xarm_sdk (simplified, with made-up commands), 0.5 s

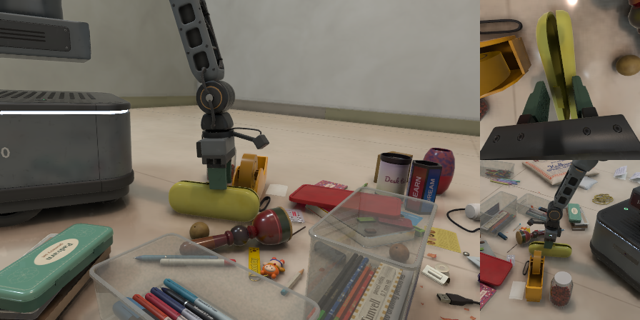R 421 -313 87, 7 -6 -100, -63 -78 0, 37. Camera 130 -930 311, 47 85 -25, 88 -47 5
arm.set_servo_cartesian([420.7, -313.4, 86.9, 179.9, -5.1, -38.7])
arm.set_gripper_position(330)

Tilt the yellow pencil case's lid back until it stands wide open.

arm.set_servo_cartesian([415.5, -321.7, 86.2, 179.8, -0.5, -40.2])
